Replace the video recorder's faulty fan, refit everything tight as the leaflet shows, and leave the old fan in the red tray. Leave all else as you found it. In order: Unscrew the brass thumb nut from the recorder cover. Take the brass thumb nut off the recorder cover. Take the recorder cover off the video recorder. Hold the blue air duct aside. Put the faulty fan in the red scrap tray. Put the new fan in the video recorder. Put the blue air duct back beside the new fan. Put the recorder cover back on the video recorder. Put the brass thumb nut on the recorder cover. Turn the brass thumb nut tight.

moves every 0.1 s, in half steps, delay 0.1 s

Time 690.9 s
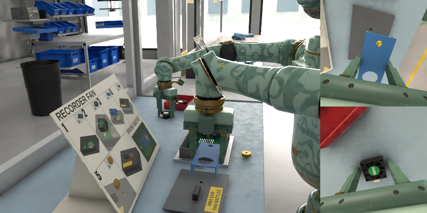C516 R505612585500600500568500427053e576543591 L528585422500600500596500471057e571530364

hold
R502488498
R502470498500500500492
R502448500
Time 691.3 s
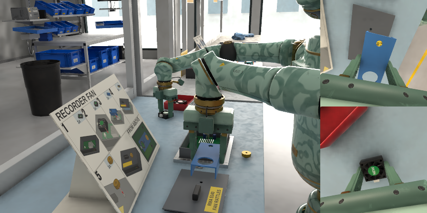C516 R505612584500600500568500427049e576543591 L528585422500600500596500471057e571530364

R502430500
R506418487498498500500
R512414463498494500500
R520428436500490500500
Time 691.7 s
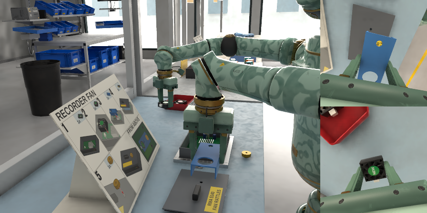C516 R505598583500600500569500427049e578535592 L527585422500600500596500471057e571530364

R526450413500488500500
R530474399500486500500
R533490396500484498500
R533498394500484498500
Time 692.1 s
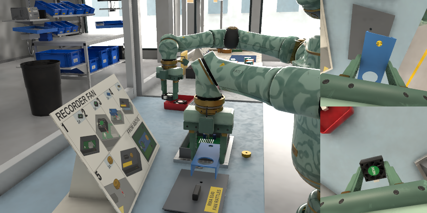C516 R510586567499600500575501434049e579528593 L528585422500600500596500471057e571530364

R531500394498484500500
R531500392498484500500
R533500396498486500500
R533500396500484500500
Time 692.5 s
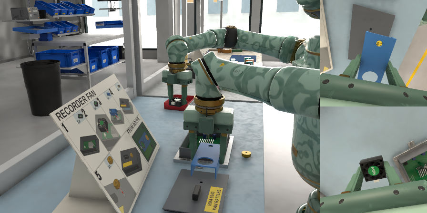C516 R517586544500600500582501443049e575527588 L528585422500600500596500471057e571530364

R531498396500484500500
R531498394500484500500
R531498396498484500500
R533500396498484500500
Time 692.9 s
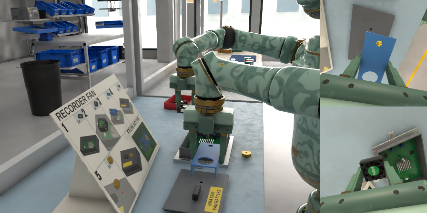C516 R524586521500600501588501453049e569526578 L528585422500600500596500471057e571530364

R533502396500486500500
R531510396500486500500
R528522401498486500500
R525542421498488500500
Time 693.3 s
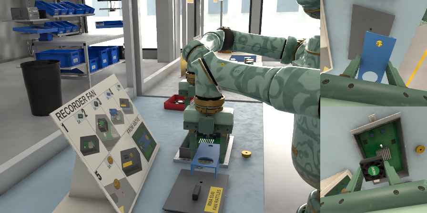C516 R531587498500600501593500463049e564527563 L528585422500600500596500471057e571530364

R516564448500492500500
R508570473
R501554492498498502500
R502534500
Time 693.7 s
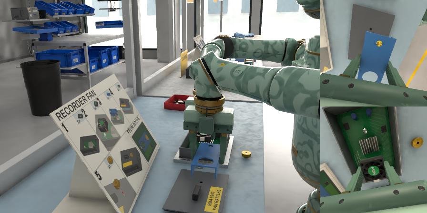C516 R534599485500600501595500469049e561534552 L528585422500600500596500471057e571530364

R502514502
hold
hold
R500502500
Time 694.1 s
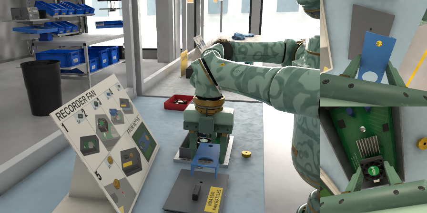C516 R534604485500600500595500470049e561537553 L528585422500600500596500471057e571530364

R500506500
R502508500
R502508500
R502510502
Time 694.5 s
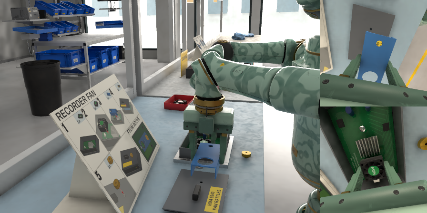C516 R534605485500600500595500470049e561538552 L528585422500600500596500471057e571530364

R500510500
R500510500
R502510500
R502510500
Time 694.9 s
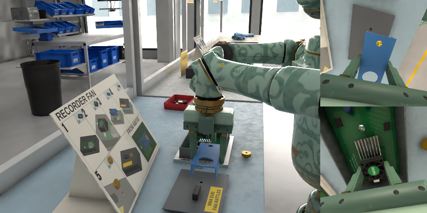C516 R534608485500600500595500470049e560539552 L528585422500600500596500471057e571530364

R502508500
R500508500
R500510500
R500508500
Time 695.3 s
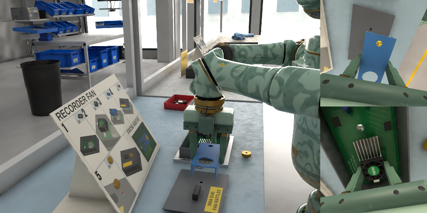C516 R534610485500600500595500470049e560540552 L528585422500600500596500471057e571530364

hold
hold
R500500500
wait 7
R502500500500500500519
hold
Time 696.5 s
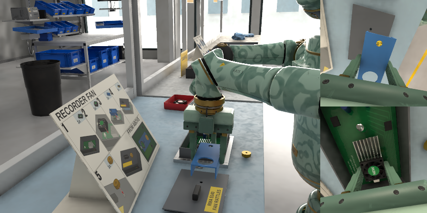C516 R534610485500600500595500470049e560541552 L528585422500600500596500471057e571530364

hold
R500498500
R500494500
R500480500
R502460502 L501498504
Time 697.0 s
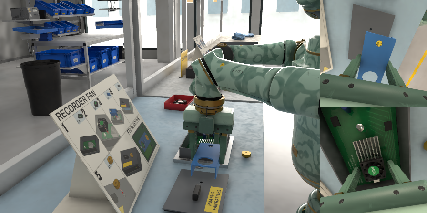C516 R534610485500600500595500470068e560541552 L528585422500600500596500471057e571530364

R503434505 L503498519
R508418515 L506500539
R516416539 L510500564
R525426563 L513500585
